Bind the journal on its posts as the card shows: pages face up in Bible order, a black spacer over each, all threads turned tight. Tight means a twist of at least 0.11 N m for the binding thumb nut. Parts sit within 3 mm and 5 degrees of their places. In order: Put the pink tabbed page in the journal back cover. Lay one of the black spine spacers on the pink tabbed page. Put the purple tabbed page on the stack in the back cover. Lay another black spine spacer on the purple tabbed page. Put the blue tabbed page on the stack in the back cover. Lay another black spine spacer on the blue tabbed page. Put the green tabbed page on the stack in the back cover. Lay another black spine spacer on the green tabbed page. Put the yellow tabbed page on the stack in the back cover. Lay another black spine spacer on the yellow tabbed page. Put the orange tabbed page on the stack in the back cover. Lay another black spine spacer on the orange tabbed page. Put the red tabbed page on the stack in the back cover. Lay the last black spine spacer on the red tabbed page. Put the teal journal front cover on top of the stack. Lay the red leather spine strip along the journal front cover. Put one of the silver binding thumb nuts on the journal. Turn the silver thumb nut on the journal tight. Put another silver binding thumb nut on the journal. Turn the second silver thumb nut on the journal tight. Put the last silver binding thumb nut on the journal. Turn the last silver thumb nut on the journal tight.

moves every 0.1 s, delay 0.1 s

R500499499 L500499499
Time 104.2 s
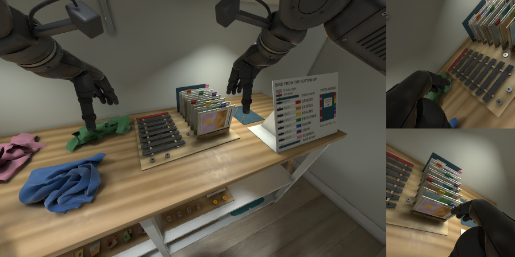C538 R531538332500600500492500600096t515488623i521606624m504606625r487607622l472604602e602521285 L446541320500600500508500400096t515512623i521394624m504394625r487393622l472396602e383524262 E495529

hold
Ri501500500r500489501l500498501
Ri502500500m501500500r500458494l502476507
Rm502500500r502436467l506446496
Rm502500500r503448447l507438468
Ri501500500r502475456l504461454
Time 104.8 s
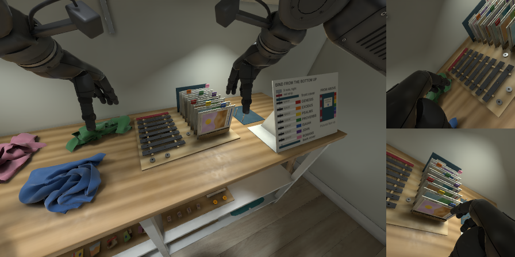C538 R531538333500600500492500600096t515488623i523605624m505606625r488564614l474578609e602521285 L446541320500600500508500400096t515512623i521394624m504394625r487393622l472396602e383524262 E495529

Rl502488462
hold
Rr500501495l501501494
Rl500500498 L497499497
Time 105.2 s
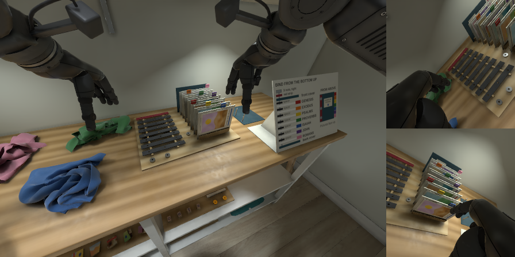C538 R531538333500600500492500600096t515488623i524605624m506606625r490539571l479539562e602521285 L446541320500600500508500400096t515512623i521394624m504394625r487393622l472396602e383524262 E495529

L492499493
L482499487
L472499481
L467499478
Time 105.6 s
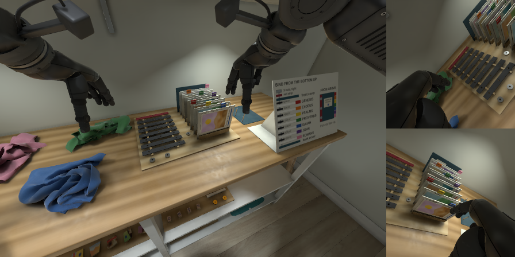C538 R531538332500600500492500600096t515488623i524605624m506606625r490540567l478539560e602521285 L442541317500600500508500400096t515512623i521394624m504394625r487393622l472396602e380526259 E495529

L468498478
L476499483
L485499489
L493499494
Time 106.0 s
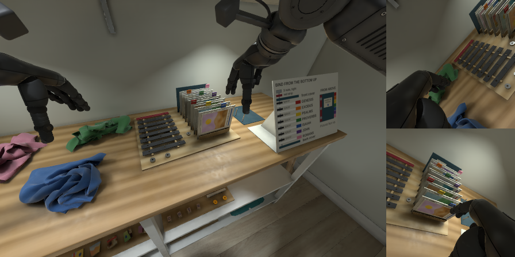C538 R531538333500600500492500600096t515488623i524605624m506606625r490540566l478539560e602521286 L430541310501600500508500400096t515512623i521394624m504394625r487393622l472396602e373531249 E495529

hold
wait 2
L500499499
hold
R501498498
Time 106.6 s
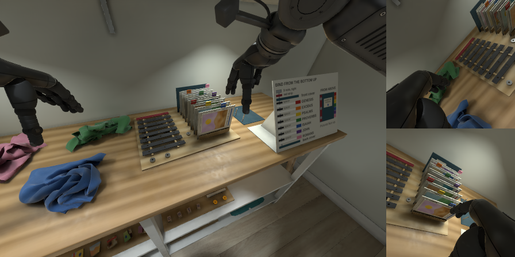C538 R531538333500600500492500600096t515488623i524605624m506606625r490540566l478539560e602521286 L428541308500600500508500400096t515512623i521394624m504394625r487393622l472396602e372532247 E495529

hold
R502498498
hold
hold
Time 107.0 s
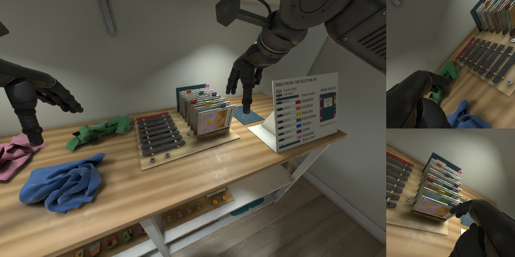C538 R531537332500600500492500600096t515488623i524605624m506606625r490540566l478539560e602521285 L428541308500600500508500400096t515512623i521394624m504394625r487393622l472396602e372532247 E495529

hold
R500498499 L501498499
R500495498e498501503 L501494498e501497501
R501488497501500500500e497499504 L501488497e501495503
R501482497e496495504 L501482497501500500500e502491504
R501477497e495489502 L501477497e503486504
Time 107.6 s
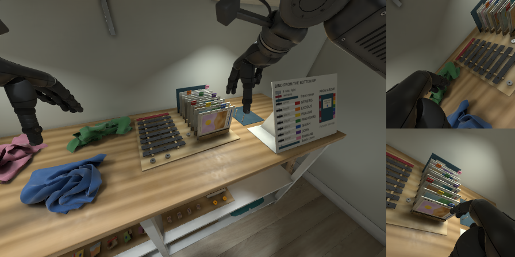C537 R531537333500600500492500600096t515488623i524605624m506606625r490540566l478539560e602523287 L428541309500600500508500400096t515512623i521394624m504394625r487393622l472396602e372533249 E495529

R500474498e494486502 L501473498e504483505
R501471499e493484501 L501470499e505481505
R501475499e494485501 L500475499e504483503
R501479499e496485500 L501479499500500501500e503483501
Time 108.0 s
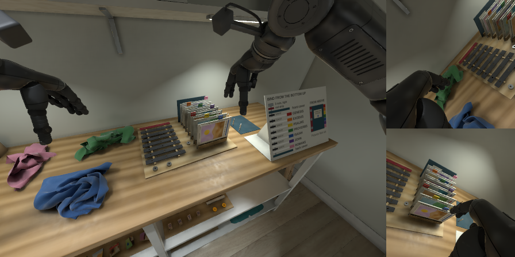C535 R530537338500600501492499600096t515488623i524605624m506606625r490540566l478539560e599527294 L428541314501600501508501400096t515512623i521394624m504394625r487393622l472396602e373537256 E495529

R500478499e497483499 L500478499e502481500
R500477499e497482498 L501477499e502480500
R500477499e497482499 L501476499e503480500
R501477500e497482499 L501477500e503480500
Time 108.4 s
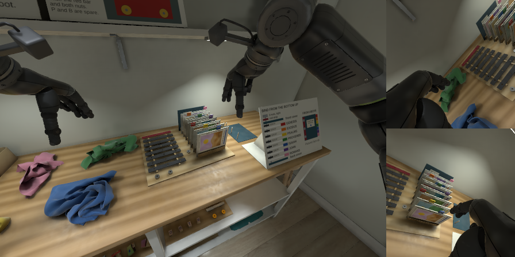C532 R530538343500600501492499600096t515488623i524605624m506606625r490540566l478539560e597531298 L427542319500600501508501400096t515512623i521394624m504394625r487393622l472396602e374540261 E495529

R501477500e497482499 L501477500e503481501
R501477500e497483499 L500477500e503482501
R501481499e497485500 L500480499e502484501
R501480499e497485501 L501480499e502483501
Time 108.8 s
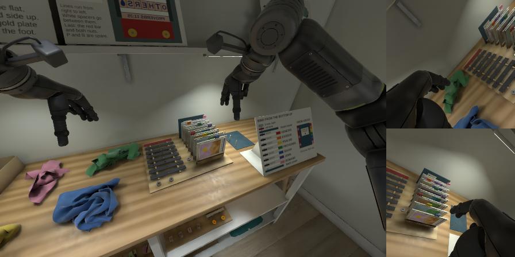C531 R530539347500600501492499600096t515488623i524605624m506606625r490540566l478539560e595534302 L427543323500600501508501400096t515512623i521394624m504394625r487393622l472396602e375542266 E495529

R500477499e497483501 L501477499e503481502
R500476500e496482501 L501476500500500500500e503480503
R501476500e496483502 L501476500e503481503
R501478500e496484502 L501477500e503482504
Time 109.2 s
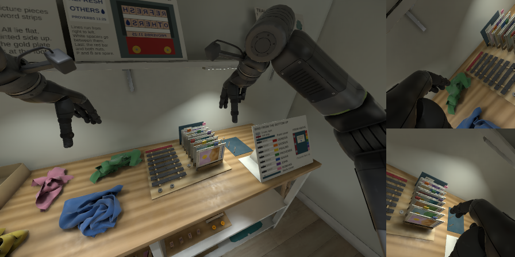C529 R529541351500600501492499600096t515488623i524605624m506606625r490540566l478539560e593537305 L426545327500600501508501400096t515512623i521394624m504394625r487393622l472396602e376545269 E495529

R501480499e496486503 L501480499e502485504
R501485499e496491503 L501485499e501488504
R500491499499500500500e496497504 L501490499500500500500e502495504
Re496502503 Le501502504
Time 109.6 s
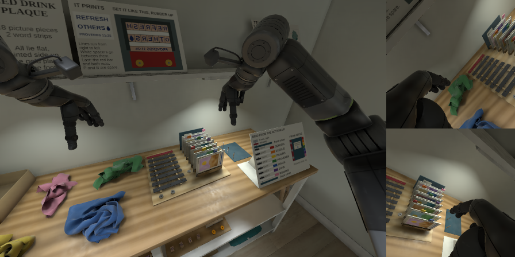C529 R529543353500600501492499600096t515488623i524605624m506606625r490540566l478539560e592541308 L426547328500600500509500400096t515512623i521394624m504394625r487393622l472396602e376548272 E495529

R501499499500500500500
R501498498
hold
hold
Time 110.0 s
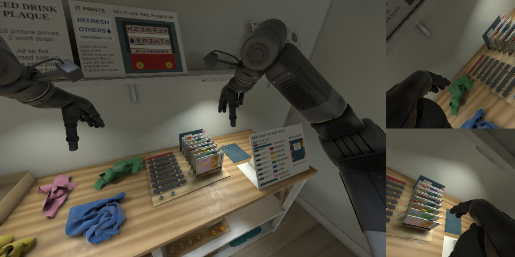C529 R529544353500600500492500600096t515488623i524605624m506606625r490540566l478539560e591543309 L426547328500600500508500400096t515512623i521394624m504394625r487393622l472396602e377550273 E495529

L500499499
B499497503
B498493510
B496487518
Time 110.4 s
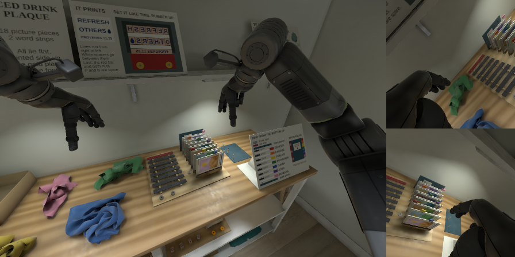C529 R529543353500600500492500600096t515488623i524605624m506606625r490540566l478539560e591543309 L426547329500600500508500400096t515512623i521394624m504394625r487393622l472396602e377550273 E495529

B494481525
B492475533
B491470540
B490465546
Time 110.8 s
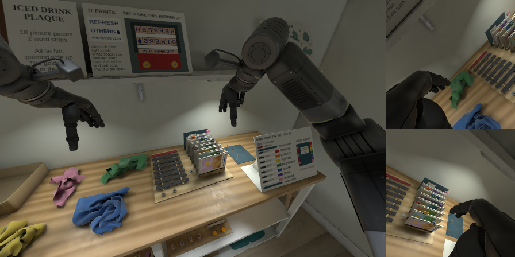C529 R530543352500600500492500600096t515488623i524605624m506606625r490540566l478539560e592543308 L427547328500600500508500400096t515512623i521394624m504394625r487393622l472396602e378549273 E495529

B489461552
B488456558
B488452563
R503499499 B487449568
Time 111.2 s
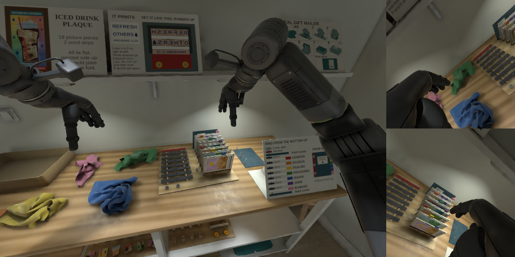C529 R529543353500600500492500600096t515488623i524605624m506606625r490540566l478539560e592543309 L427547329500600500508500400096t515512623i521394624m504394625r487393622l472396602e378549273 E495529

B486446572
B485443576
B485441578
B485440579
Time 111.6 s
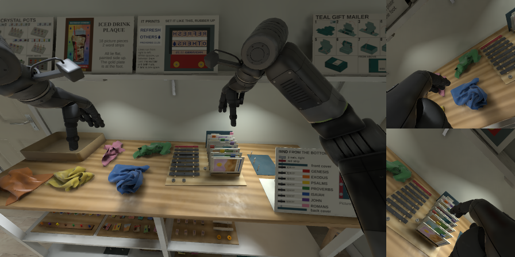C529 R529543353500600500492500600096t515488623i524605624m506606625r490540566l478539560e591543309 L426547329500600500508500400096t515512623i521394624m504394625r487393622l472396602e377550274 E495529

B484438582
B484438581
L502499500 B485438581
B485439581
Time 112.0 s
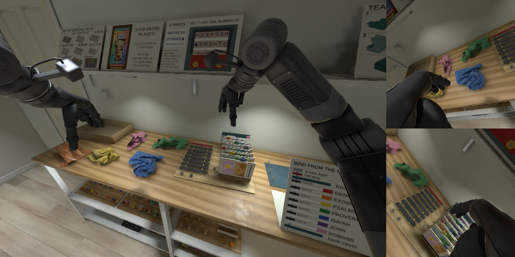C528 R529543353500600500492500600096t515488623i524605624m506606625r490540566l478539560e591543309 L426547329500600500508500400096t515512623i521394624m504394625r487393622l472396602e377550274 E495529

B485441579
B485442577
B486444574
B486447570
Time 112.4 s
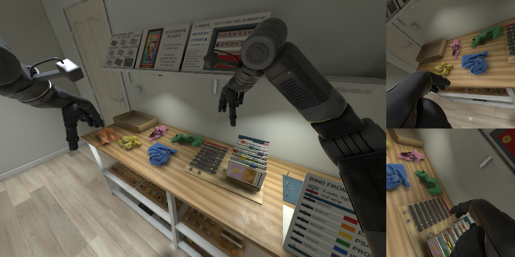C528 R529543353500600500492500600096t515488623i524605624m506606625r490540566l478539560e591543309 L426547329500600500508500400096t515512623i521394624m504394625r487393622l472396602e377550274 E495529

B487451565
B488454561
B489459555
B490463549
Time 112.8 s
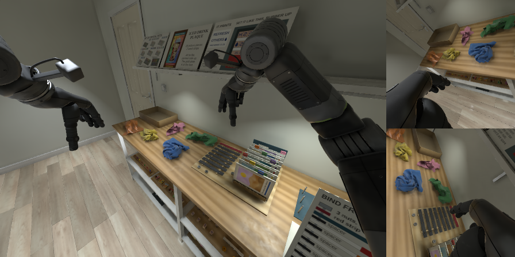C528 R529543353500600500492500600096t515488623i524605624m506606625r490540566l478539560e590543309 L426547329500600500508500400096t515512623i521394624m504394625r487393622l472396602e376550274 E495529

B491468543
B492473536
B493479529
B495485521
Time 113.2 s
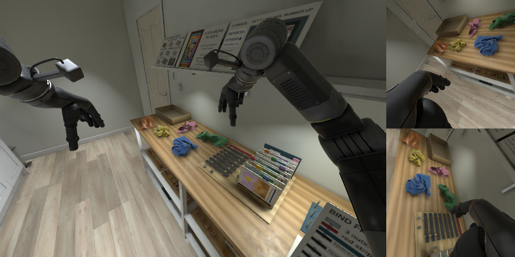C529 R529543353500600500492500600096t515488623i524605624m506606625r490540566l478539560e590543309 L426547329500600500508500400096t515512623i521394624m504394625r487393622l472396602e376550274 E495529

B497490513
B499495506
hold
hold
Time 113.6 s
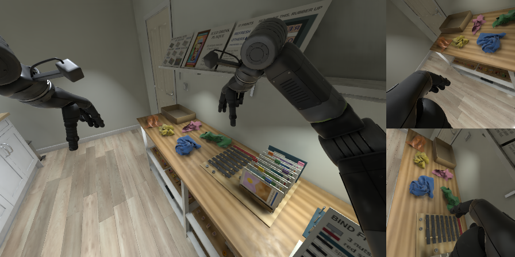C529 R529543353500600500492500600096t515488623i524605624m506606625r490540566l478539560e590543309 L426547329500600500509500400096t515512623i521394624m504394625r487393622l472396602e376550274 E495529

hold
hold
hold
hold
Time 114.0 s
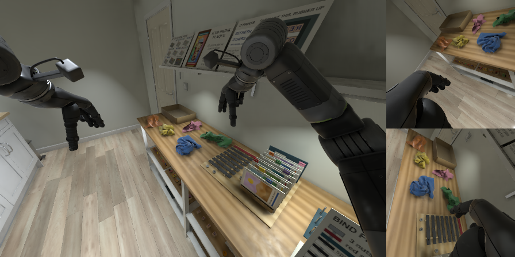C529 R529543353500600500492500600096t515488623i524605624m506606625r490540566l478539560e591543309 L426547329500600500508500400096t515512623i521394624m504394625r487393622l472396602e377550273 E495529

hold
hold
hold
hold
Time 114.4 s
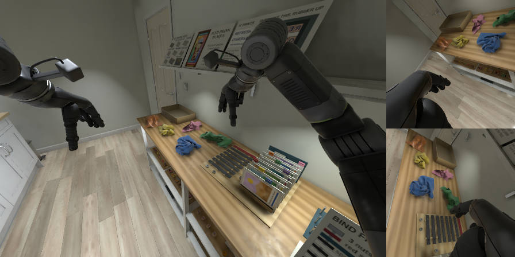C529 R529543353500600500492500600096t515488623i524605624m506606625r490540566l478539560e591543309 L426547329500600500508500400096t515512623i521394624m504394625r487393622l472396602e377550273 E495529

E499500
E486504
E459511
E426519
E399526
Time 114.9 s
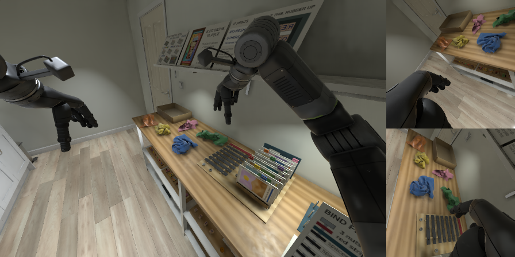C530 R522543354500600500486500599096t515488623i524605624m506606625r490540566l478539560e586543314 L420547324500600500514500401096t515512623i521394624m504394625r487393622l472396602e374549266 E492529

E388529
E395527
E421521
hold
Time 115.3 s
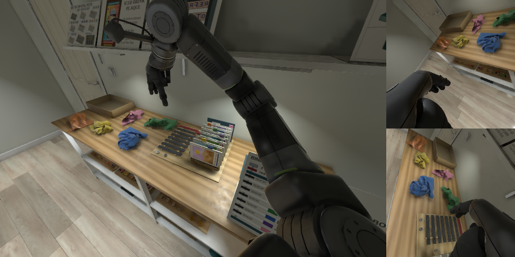C536 R465540352500600500444500583096t515488623i524605624m506606625r490540566l478539560e540540344 L387544281500600500556500417096t515512623i521394624m504394625r487393622l472396602e370547208 E466536

hold
hold
hold
hold
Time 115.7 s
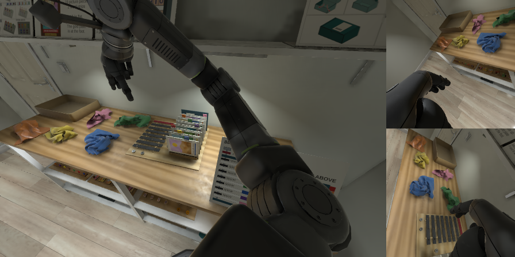C538 R446540345500600500432500573096t515488623i524605624m506606625r490540566l478539560e521539349 L380543263500600500568500427096t515512623i521394624m504394625r487393622l472396602e375546189 E457539

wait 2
R505502504t500504501i500493501m500496500e508498501 L502500494500498500500
R508507510501502500500t500510501i500487501m500490500e518496502 L502503486500496500500e501498484
R515515520502505499500t500511501i500486501m500488500e530494503 L503506473500492500500e504496468
R521522528502508499500t500512500i500489500m500488500e537495503 L503510462500488500500e509493455
